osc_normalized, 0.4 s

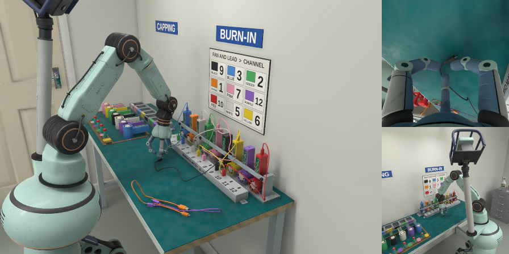R 360 127 34, -24 -5 -97, 64 -76 -12, 23, tips 0 -19 133, 17 10 133, -17 10 133. Base. Camera -134 -1077 683, 45 81 -37, 87 -49 -1

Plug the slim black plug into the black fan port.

[-0.002, -0.007, -0.005, 0.001, 0.003, 0.026, 0.67, 0.000, 0.000, 0.000, 0.000, 0.000, 0.000, 0.000, 0.000, 0.000, 0.000, 0.000, 0.000]
